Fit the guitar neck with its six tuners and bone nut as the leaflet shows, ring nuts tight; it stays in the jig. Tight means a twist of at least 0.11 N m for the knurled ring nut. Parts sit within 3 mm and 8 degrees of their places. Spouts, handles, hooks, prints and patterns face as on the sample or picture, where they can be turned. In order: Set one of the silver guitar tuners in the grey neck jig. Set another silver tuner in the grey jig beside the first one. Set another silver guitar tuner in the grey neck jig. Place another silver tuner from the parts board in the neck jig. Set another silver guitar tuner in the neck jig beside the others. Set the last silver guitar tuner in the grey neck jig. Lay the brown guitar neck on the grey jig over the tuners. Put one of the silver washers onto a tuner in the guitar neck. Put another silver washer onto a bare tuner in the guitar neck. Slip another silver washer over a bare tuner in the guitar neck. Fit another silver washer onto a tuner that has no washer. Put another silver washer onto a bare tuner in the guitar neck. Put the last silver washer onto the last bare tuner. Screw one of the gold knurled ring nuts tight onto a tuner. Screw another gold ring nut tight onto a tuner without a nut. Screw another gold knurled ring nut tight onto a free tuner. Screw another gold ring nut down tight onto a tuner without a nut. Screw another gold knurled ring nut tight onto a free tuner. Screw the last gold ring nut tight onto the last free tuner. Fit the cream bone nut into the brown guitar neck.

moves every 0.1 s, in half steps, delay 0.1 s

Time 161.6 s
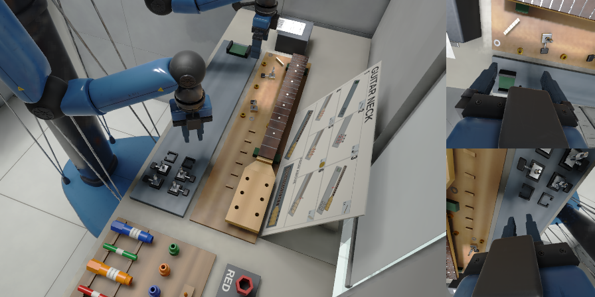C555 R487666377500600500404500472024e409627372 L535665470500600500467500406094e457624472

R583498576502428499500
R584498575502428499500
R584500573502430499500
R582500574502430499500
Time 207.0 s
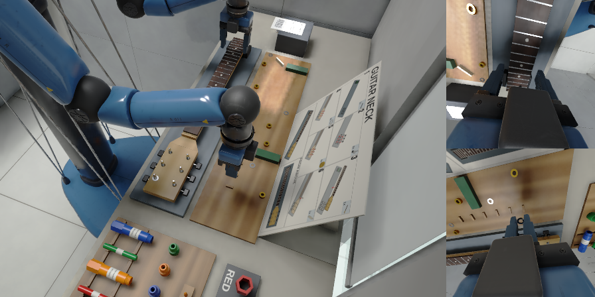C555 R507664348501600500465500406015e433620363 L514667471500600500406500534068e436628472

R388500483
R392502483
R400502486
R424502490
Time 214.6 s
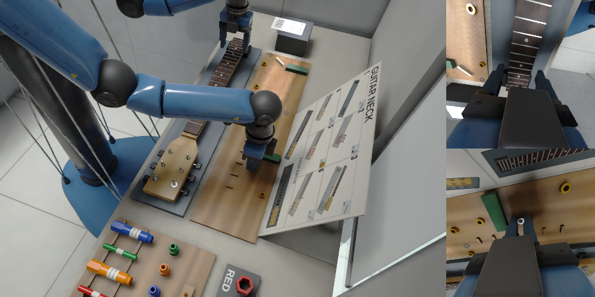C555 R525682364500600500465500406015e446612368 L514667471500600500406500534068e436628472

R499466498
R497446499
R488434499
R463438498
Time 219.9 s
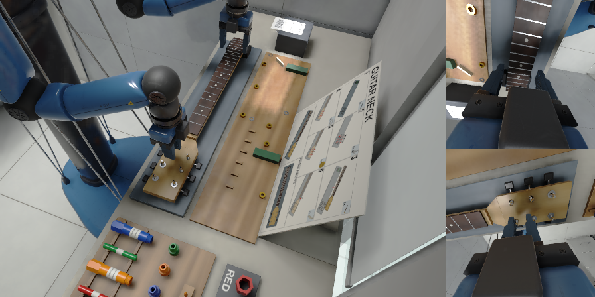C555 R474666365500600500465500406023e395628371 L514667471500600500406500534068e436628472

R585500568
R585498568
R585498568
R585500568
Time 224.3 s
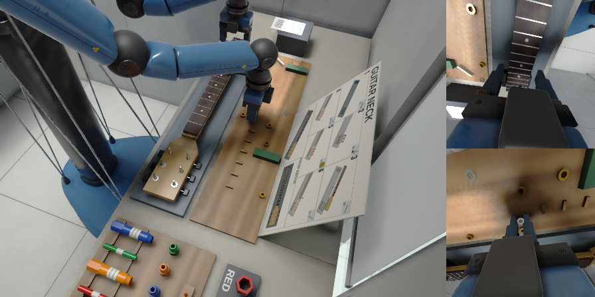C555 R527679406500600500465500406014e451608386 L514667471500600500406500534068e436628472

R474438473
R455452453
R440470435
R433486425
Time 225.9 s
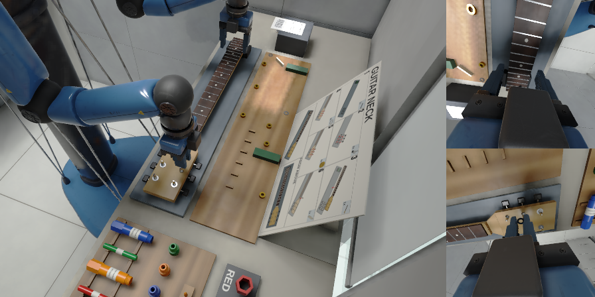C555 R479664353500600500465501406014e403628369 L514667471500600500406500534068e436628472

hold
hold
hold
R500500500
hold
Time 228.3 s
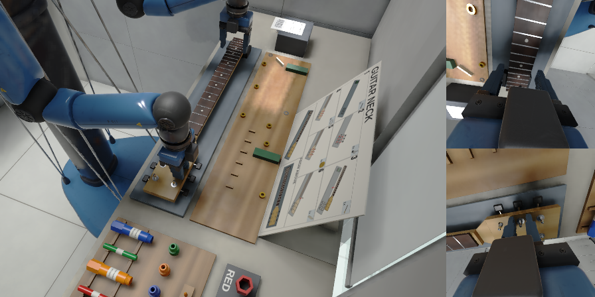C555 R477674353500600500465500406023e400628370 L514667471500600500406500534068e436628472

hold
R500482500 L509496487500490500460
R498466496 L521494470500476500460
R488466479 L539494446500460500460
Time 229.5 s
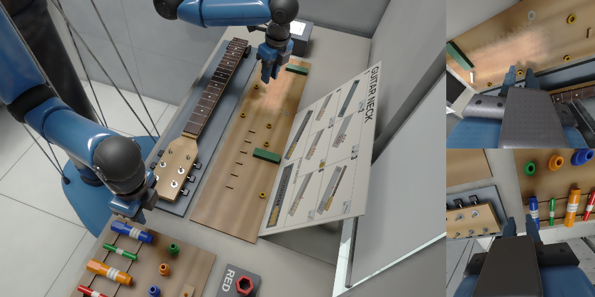C555 R458666317500600501465501406023e399628368 L542666431499600501425500434024e466620460

R447500403 L563504413499430498500
R461500428 L546520434499448498500
R476500454 L529536459497468499500
R487498477 L515542484497484499500
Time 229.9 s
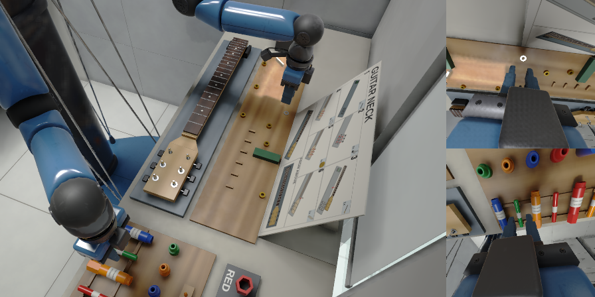C555 R448666299500600501465501406023e402627362 L553669414500600501461501408024e481610449

L505536497
L501522502
L501506502500500500500
hold
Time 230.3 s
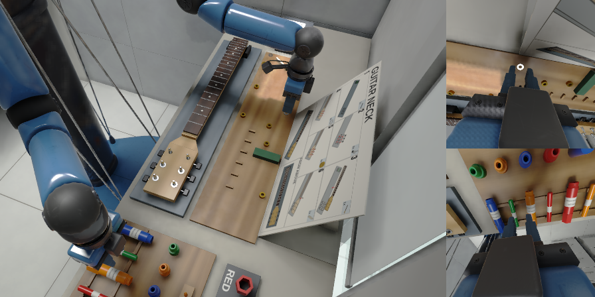C555 R447666297500600500465500406023e403627361 L555676413500600500465500406024e483607447

hold
L498500501
R500500500
hold
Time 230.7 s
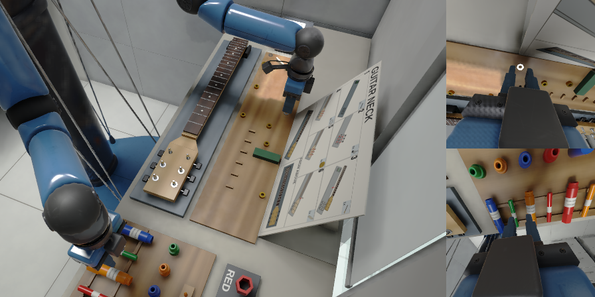C555 R447666297500600500465500406023e402627361 L555676413500600500465500406024e483607447

hold
L498514501
L498530501
L498530501
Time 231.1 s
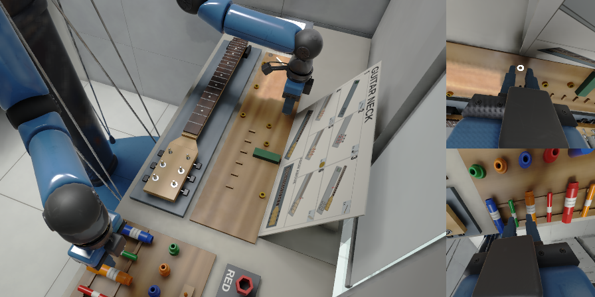C555 R447666297500600500465500406023e403627361 L554678413500600500465500406024e483607447

L498522501
L498514501
hold
hold
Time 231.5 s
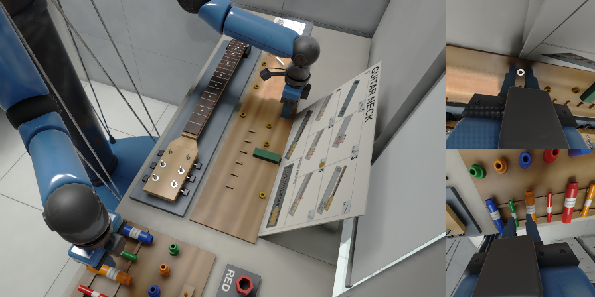C555 R447666297500600500465500406023e403627361 L554682413500600500465500406024e484607447

hold
L500500500500500500497
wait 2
L500500500500500500497
L500500500500500500497
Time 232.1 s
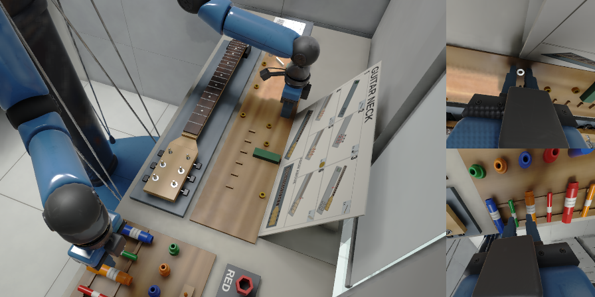C555 R447666297500600500465500406023e403627361 L554682413500600500465500406021e484607447

L500500500500500500497
L500500500500500500497
L500500500500500500497
hold
hold
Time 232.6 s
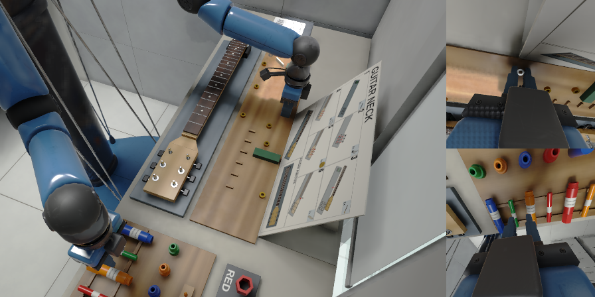C555 R447666297500600500465500406023e403627361 L554682413500600500465500406015e484607447

L500500500500500500497
hold
hold
L500484500500500500497
L500464500
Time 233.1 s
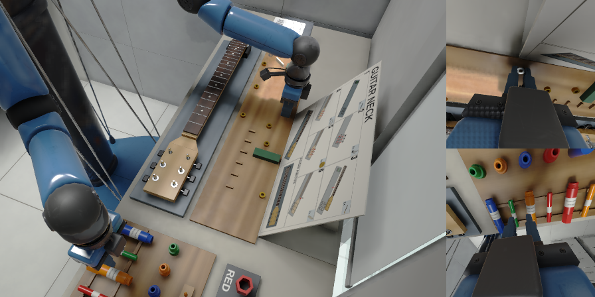C555 R447666297500600500465500406023e403627361 L554682413500600500465500406014e484607447

L496444497
L488432493
L466440479
L442454461
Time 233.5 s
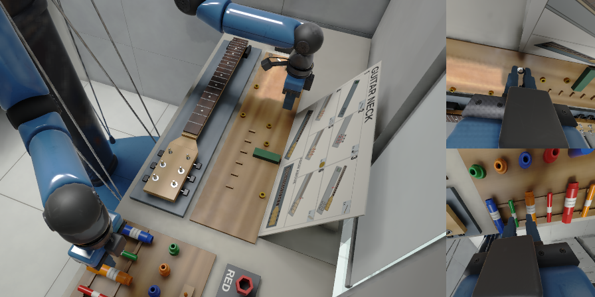C555 R447666297500600500465500406023e403627361 L552669411500600500465500406014e480610447

L424470448
L414486441
L408496437
L407500436
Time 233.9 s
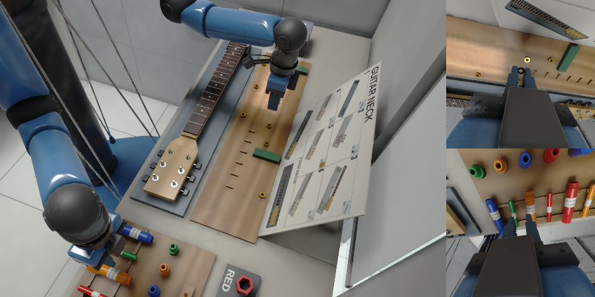C555 R447666297500600500465500406023e403627361 L538664401500600500465500406014e472614445

L407500436
L407500436
L406500436
L406500436
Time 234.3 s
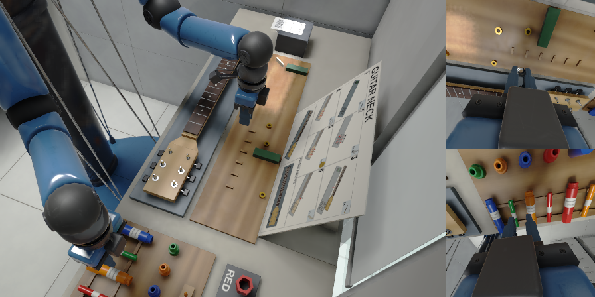C555 R447666297500600500465500406023e403627361 L517664387500600500465500406014e461618443

L407500436
L408500437
L412500440
L421500445
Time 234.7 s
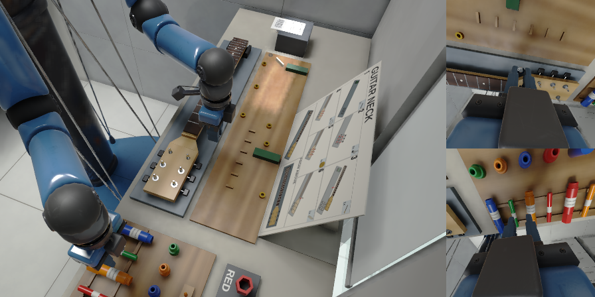C555 R447666297500600500465500406023e403627361 L496664373500600500465500406014e453619439

L440500458
L463498473
L483498488
hold
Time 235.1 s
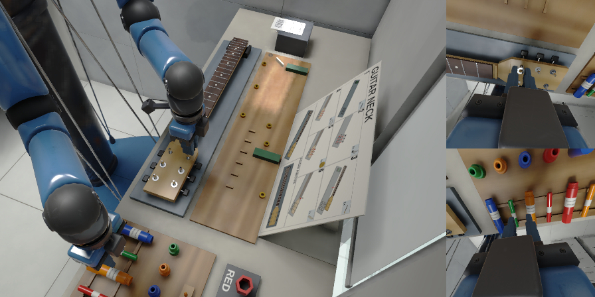C555 R447666297500600500465500406023e403627361 L483664363500600500465500406014e449618435

hold
L500500500
hold
hold
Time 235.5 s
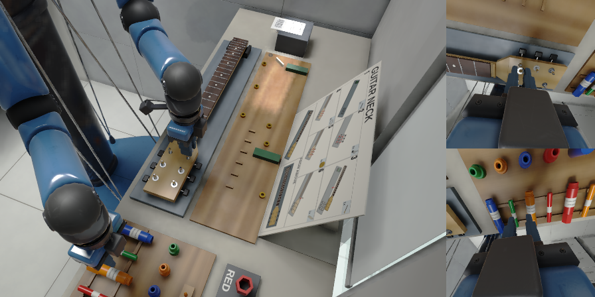C555 R447666297500600500465500406023e403627361 L482664363500600500465500406014e449618434

hold
L495506503
L489514505
L488518503
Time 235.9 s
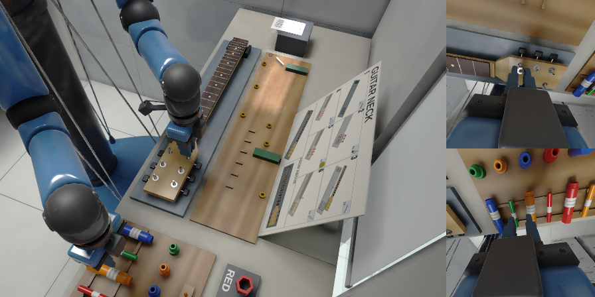C555 R447666297500600500465500406023e403627361 L481665363500600500465500406014e449618435

L492518502
L496520502
L498522501
L500520500
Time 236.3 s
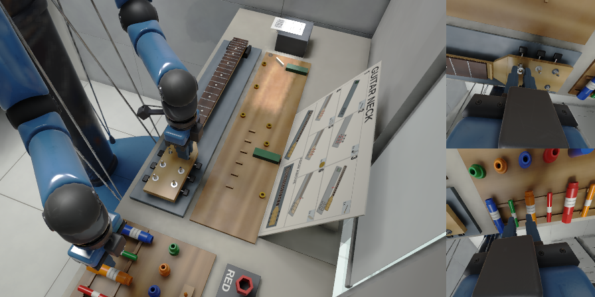C555 R447666297500600500465500406023e403627361 L480669363500600500465500406014e448619436

L500518500
L500514500
L500512500
hold
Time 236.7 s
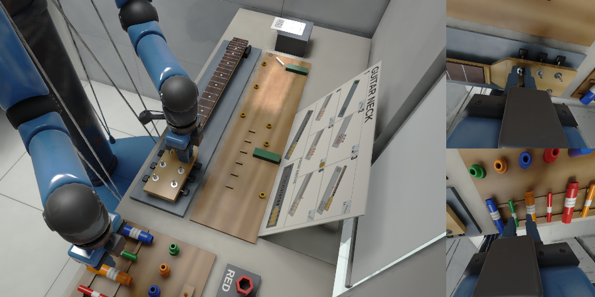C555 R447666297500600500465500406023e403627361 L480673363500600500465500406015e448619436

hold
hold
L500500500500500500510
L500500500500500500509
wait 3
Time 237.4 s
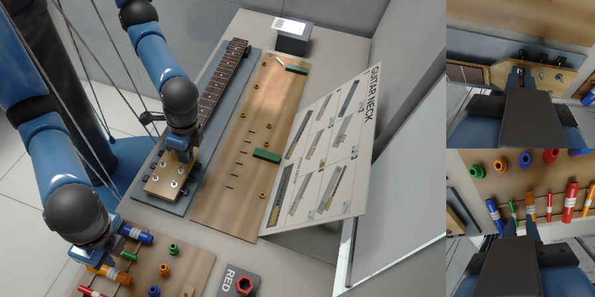C555 R447666297500600500465500406023e403627361 L480674363500600500465500406017e448619436

hold
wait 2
L500482500
L502466504
L509464520
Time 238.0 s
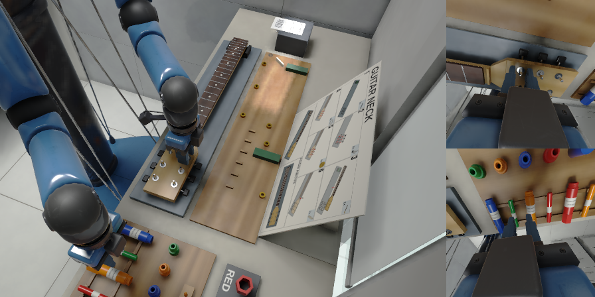C555 R447666297500600500465500406023e403627361 L480671363500600500465500406023e448619436

L522472541
L539484568
L552496590
L557500601
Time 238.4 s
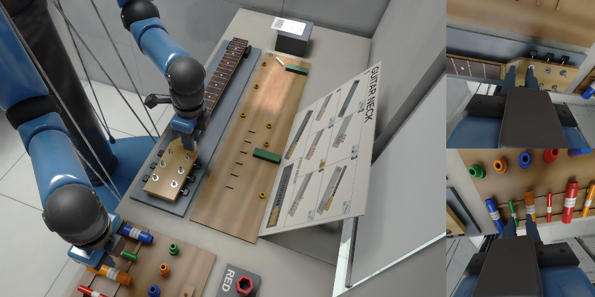C555 R447666297500600500465500406023e403627361 L485666372500600500465500406023e448621442

L557500601
L557500601
L557500601
L559500600
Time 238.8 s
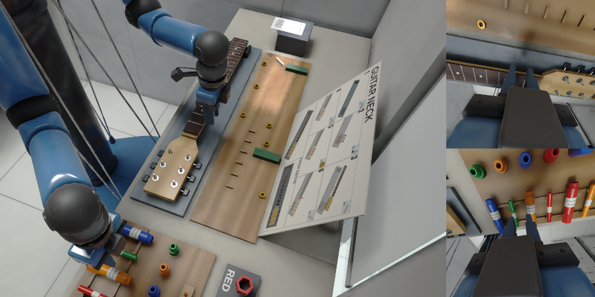C555 R447666297500600500465500406023e403627361 L498666395499600500465499406023e447625454

L559500600
L559502600
L560500602
L560500602
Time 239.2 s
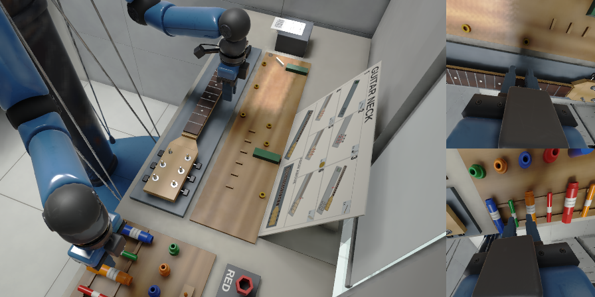C555 R447666297500600500465500406023e403627361 L510666417499600499465499406023e447626462

L557500601
L559500600
L560500602
L560500602
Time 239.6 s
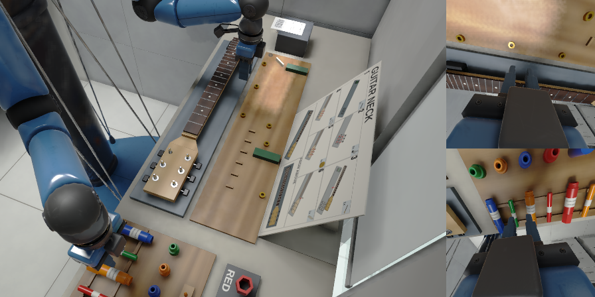C555 R447666297500600500465500406023e403627361 L523666440499600499465499406023e450626466

L560500602
L562500601
L560500602
L558500599
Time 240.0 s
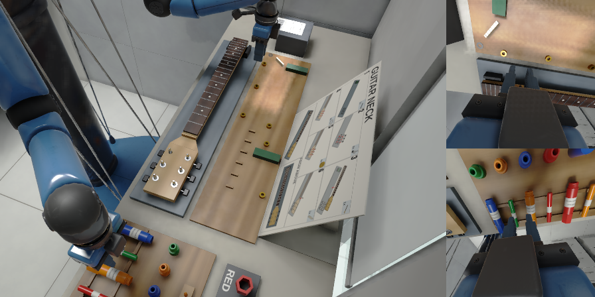C555 R447666297500600500465500406023e403627361 L536666462499600499465499406023e458624470

L554502590
L540520565
L523538538
L510542515
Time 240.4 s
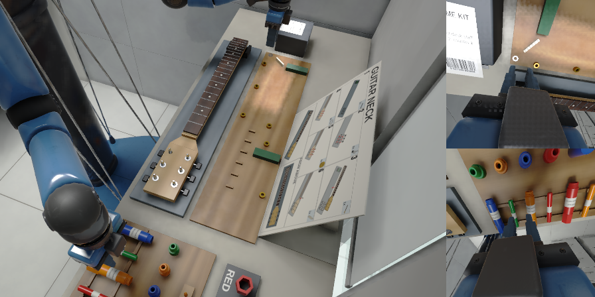C555 R447666297500600500465500406023e403627361 L547668481499600499465499406023e468620475

L504536505
L500520500
hold
hold
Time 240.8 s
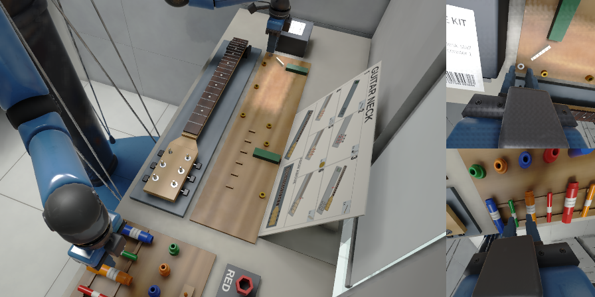C555 R447666297500600500465500406023e403627361 L548676483499600500465500406023e469620476

hold
hold
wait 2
L500516500
L502530499
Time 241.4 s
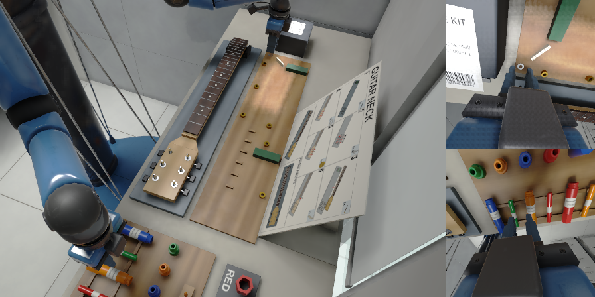C555 R447666297500600500465500406023e403627361 L548676483500600500465500406023e469620476

L502530499
L500522500
L500512500
hold
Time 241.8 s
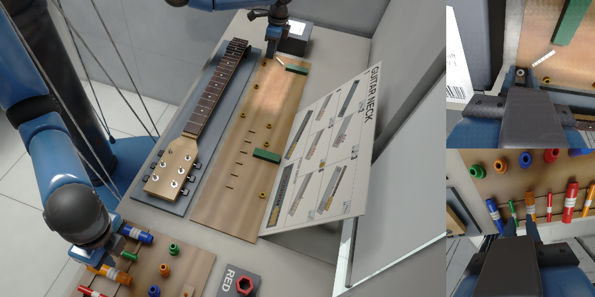C555 R447666297500600500465500406023e403627361 L548682483500600500465500406024e469620476

hold
L500502500500500500497
hold
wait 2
L500502500500500500497
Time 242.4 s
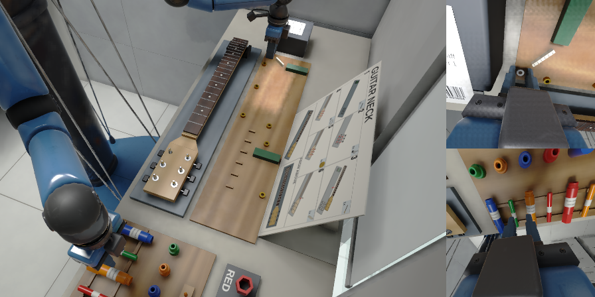C555 R447666297500600500465500406023e403627361 L548682483500600500465500406021e469620476

hold
L500502500500500500497
hold
L500502500500500500497
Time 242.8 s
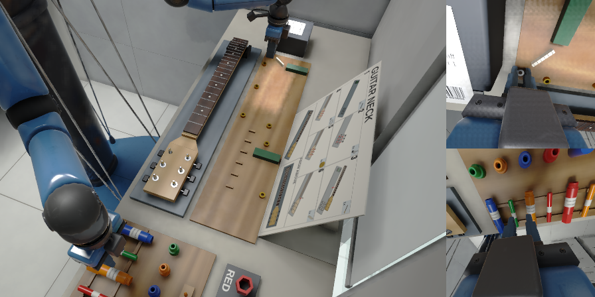C555 R447666297500600500465500406023e403627361 L548682483500600500465500406015e469620476

hold
L498502501500500500497
hold
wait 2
L500484500
